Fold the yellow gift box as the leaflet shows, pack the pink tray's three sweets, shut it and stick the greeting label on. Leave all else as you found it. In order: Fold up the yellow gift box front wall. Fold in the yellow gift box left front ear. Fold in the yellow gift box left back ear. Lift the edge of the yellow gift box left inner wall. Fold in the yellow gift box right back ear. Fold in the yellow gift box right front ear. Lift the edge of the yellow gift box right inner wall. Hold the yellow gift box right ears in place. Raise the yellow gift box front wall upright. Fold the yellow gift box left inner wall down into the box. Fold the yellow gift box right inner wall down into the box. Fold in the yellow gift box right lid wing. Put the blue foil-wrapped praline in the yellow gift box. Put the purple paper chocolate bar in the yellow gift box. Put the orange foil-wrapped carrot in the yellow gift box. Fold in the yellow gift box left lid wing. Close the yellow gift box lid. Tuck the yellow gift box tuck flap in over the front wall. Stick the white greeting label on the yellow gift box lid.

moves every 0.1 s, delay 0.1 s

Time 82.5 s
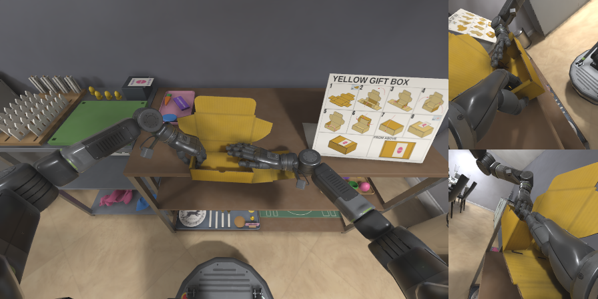C550 R519647339433574499429436530030t555604574i527643597m504653602r483644598l460624584e599618265 L472639340500600500400500501004t516459621i522440624m504439623r488438620l473438609e396589288 E500549

Rt503499501l498494507 Li499516494
Rl498493507 Lt503477490i500516494r500504499
Rt500499501 Lt503477489i499517494m500506498l501502500
Rt499500500
Rl498493507 L500499501t503476489m500507498r500505498
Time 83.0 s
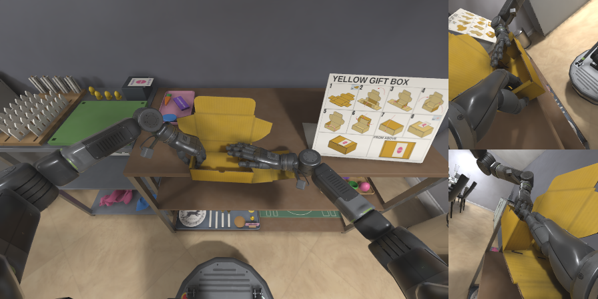C550 R519647338433574500429436529030t556604575i527643597m504653602r483644598l460623585e599618265 L472639340500600499400500501004t516459622i521441625m505440624r488439621l473439609e396589288 E500549

Rt500499501
Rt500500501 L500501501t502481492i500514495m500505498r500504499l501503499
Rt499500501 L500504501t502485494i500512496m500504499
Rt500499501 L499507501t501487495i500511496m500503499r500503499l500502499
Rt501499501 L500508501t501488496i500509497m500502500l500501500
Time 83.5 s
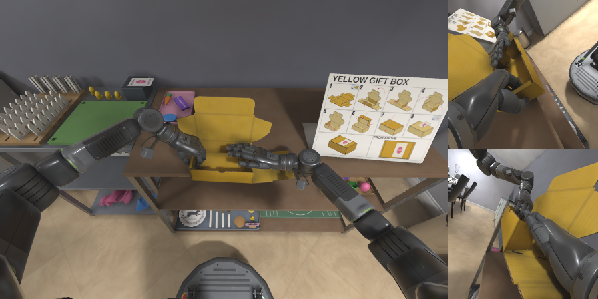C550 R519647338433574499429436530029t554605574i527643597m504653602r483644598l460623585e599618265 L472639340500600499400500501005t515460623i520442625m504440624r487440621l473440609e396590288 E500549

Rt503498501 L499508501t501489496i500508497
Lt501490497m500501500
Rt502499501l498494506 Li500507498r501501500
Rt500499501 Lt501490497
Rt501499501 Lt501490497i500506498
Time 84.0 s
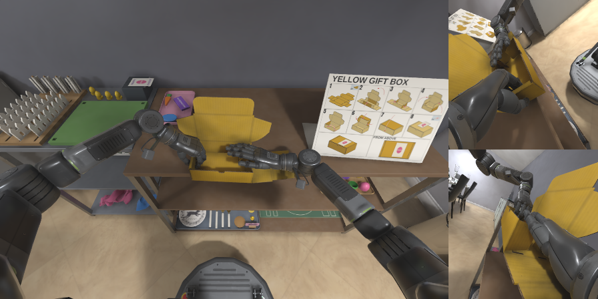C550 R519647339433574499429436530029t555604574i527643597m504653602r483644598l460622585e599618266 L472640341500600500400500501005t515462623i521442625m504440625r487440620l473440609e396590288 E500549

L499506501t501491497
hold
Rt502498501 L499506501
Rt500499501 L499508501
Rt499500501 L499510501
Rt501500501l498495505
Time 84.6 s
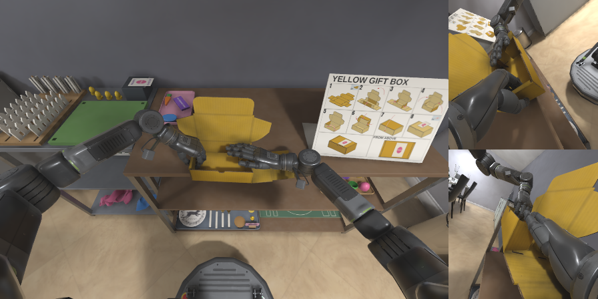C550 R519647339433574499429436530029t553604574i527643597m504653602r483644598l460622586e599618266 L472641341500600500400500501005t515461623i521442625m504440625r488440621l473440609e396591288 E500549

Rt500500501
Rt500499500
Rt500499500
hold
R506497498496499498500t500500501
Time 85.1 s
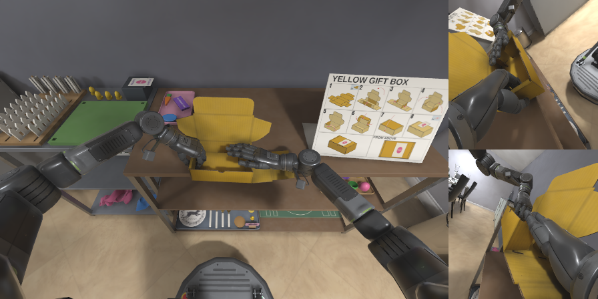C550 R519647339433574499429436530029t551605574i527643597m504653602r483644598l460622585e599618266 L472642341500600500400500501005t515461623i521442625m504440625r488440621l473440609e396591288 E500549

R515478498496499496500t501499501
R529467499498498492500t500500501e531473504
R541466499501496488500t503500500l501501499e535465504
R549474497502494484500l502505496 L499504499
R551476498503494484500t502500499l502505495 L499504499500500500500
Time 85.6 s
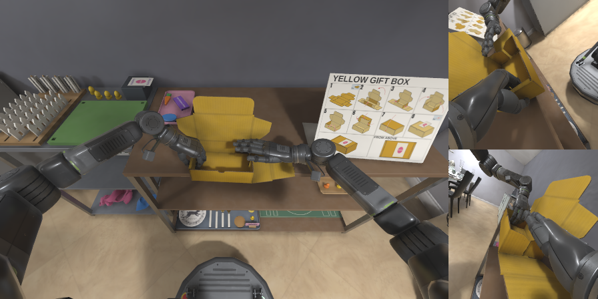C550 R529637337442581497421445528029t553604575i527643597m504653602r483644598l458618590e609609266 L472642340500600500400500501005t516461623i521442625m504440625r488440621l473440609e396591287 E500549

R551478498503494484500t501500500
R551478498503494483500l500502497
R550478498503494483500l499502498
R550477498504494483500t501500500
R550478498504494483500t501500500l500502498
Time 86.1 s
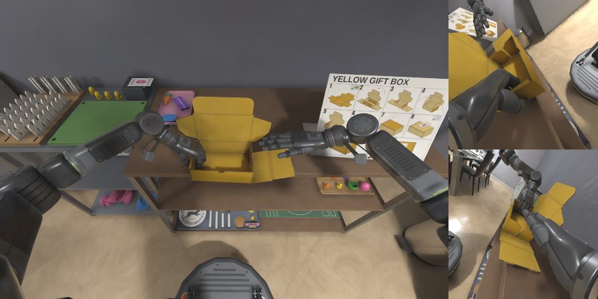C550 R555627336467594497407468517030t556604574i527643597m504653602r483644598l460622587e621594265 L472642341500600500400500501005t516462623i521442625m504440625r488440621l473440609e396591287 E500549

R549479497503494483500l500502498e514472498
R537484498502496487500t499500500
R518491499
Lt500492497i500505498m500501499r499501500l500501499
Rl500499501
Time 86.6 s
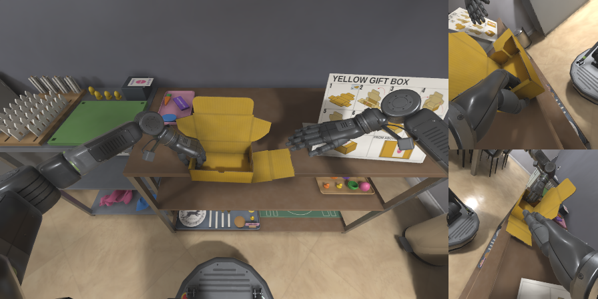C550 R576619336490599501401490508030t556604574i527643597m504653602r483644598l460624584e626583264 L472642341500600500400500501006t516462623i521442625m504440625r488440621l473440609e396591287 E500549

R498500500
Rl500499501
hold
hold
R498500499
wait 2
Lt500492498i499505499r501502499l499500500
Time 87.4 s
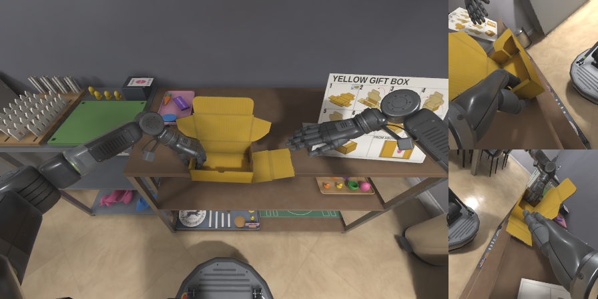C550 R576619335490599500401490508030t556604574i527643597m504653602r483644598l460623585e626583264 L472642341500600500400500501006t515462623i521442625m504440624r488440621l473440609e396591287 E500549

hold
Rt501500500i500500501
Rt514488507i499494507m500496504r500500501
Rt522462524i497481518m500485513r501493507l501498503
Rt509432541i495472522m500471519r502484514l504494507
Rt471413543i496473518m500461518r504476517l508488513
Rt441419527i497481510r503478513l509487512
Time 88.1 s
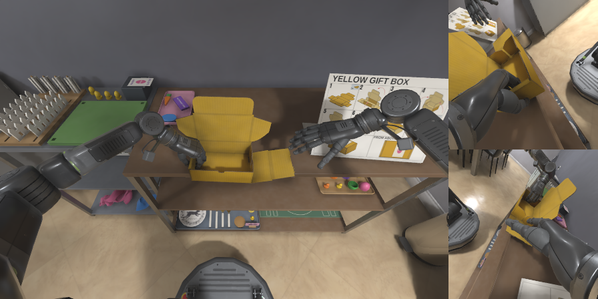C550 R576619335490599500401490508056t576556606i523622617m504631619r484633608l463619590e626583264 L472642341500600500400500501006t515462624i521442625m504440624r488440621l472440609e396591287 E500549

Rt448449509i499489505m500483504r503479510l507491508
Rt471475498m500493501r501486506
Rt489491497l502495503
Li500506498r500501500l501501500
R500505499t498505501i500496502m500496500r500495500l501495503
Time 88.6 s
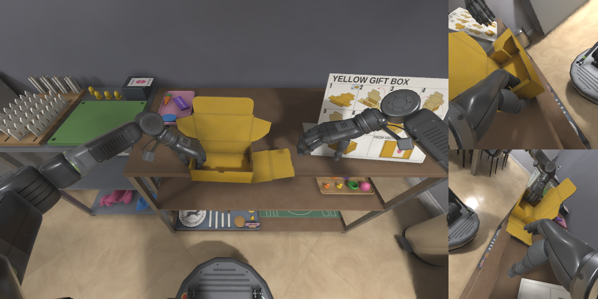C550 R576619335490599500401490508096t516489623i521606624m504606625r487608622l471606601e626583264 L472642341500600500400500501006t515462624i521442625m504440624r488440621l472440609e396591287 E500549

R501524500500500499500t499508501i500495501m500495500r500495500l501496503
R502543500m500495500r500495500
R502553500500500498500i500494500m500495500r500495500
R500548500500500499500t500501500m500495500r500495500l500498501
R492530500501500504500t500505501i500497501m500499500l500497502
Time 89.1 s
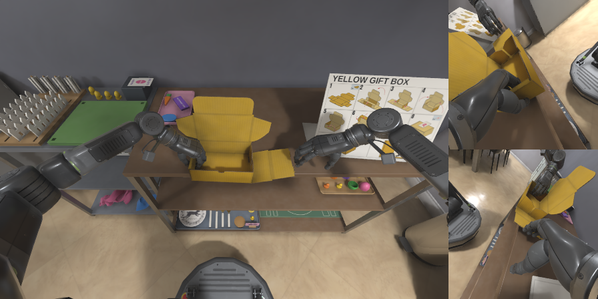C550 R577636336491600500401491508088t515496624i521598625m504599625r487600622l472601604e625587263 L472642341500600500400500501006t515462624i521442625m504440624r488440621l473440609e396591287 E500549

R483509500501500509500t500501500i500499500m500498500
R475490501502500512500t500499500
R471481501501499513500
R469476501501500513500i500501500m499500500
R467477501501500512500e496504504
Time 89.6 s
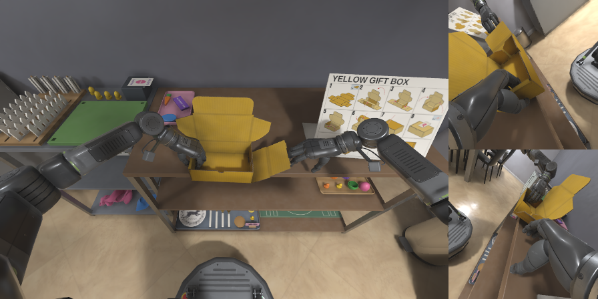C550 R567636336474597502404474507085t515497624i521596625m504596625r487598622l472597606e622593263 L472642341500600500400500501006t515462624i521442625m504440624r488440621l473440609e396591287 E500549

R465478501501500511500
R465481501501500509500
R463486501501500508500
R462492501500500505500
R461497501
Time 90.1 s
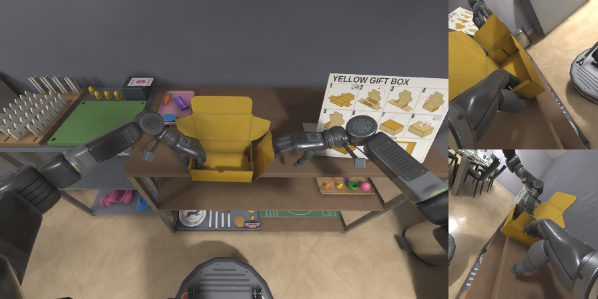C550 R549627337458591503409458507085t515496624i521597625m503596625r487598622l472597606e619596265 L472642341500600500400500501006t515462624i521442625m504440624r488440621l473440609e396591287 E500549

R467499501m501501499
R480499501
hold
hold
R500500499m500500501
hold
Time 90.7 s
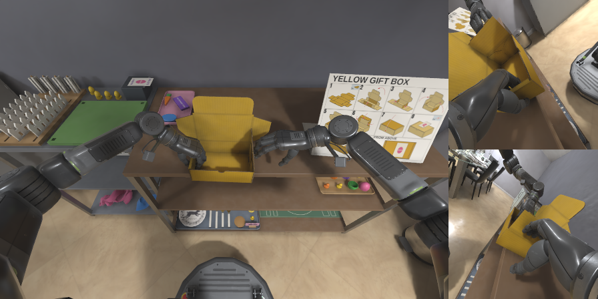C550 R538627337458591503410457507085t515496624i521596626m504597625r487598622l472597606e614600269 L472642341500600500400500501006t515462624i521442625m504440624r488440621l473440609e396591287 E500549

hold
R500499499
hold
hold
R495500500501500501500t500501500m500499500r500499500l500498501
R490500501501500503500t500505500i500496500m500496500r500495500l500495502 Lt499491497m500501501r500502499l499500500
